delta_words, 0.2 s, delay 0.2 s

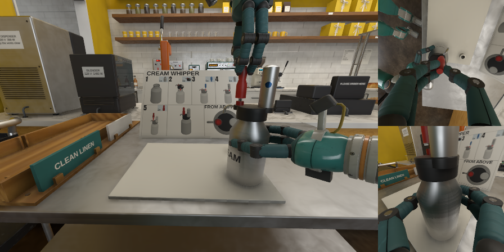R 133 120 302, -60 15 79, 80 0 60, 72, tips 0 -47 145, 12 41 146, -12 42 146. L 107 -25 318, 0 100 -4, -4 4 100, 5, tips 0 13 145, 12 -10 146, -12 -10 146. Base. Head 25 17. Camera 223, 0 29 96, 100 0 0

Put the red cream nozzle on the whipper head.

R right 0 close 15t500542489i500467493m500468493 L down 4 away 1 cw 3 close 5t500491496i500507497m500509496 B500500500 E499500
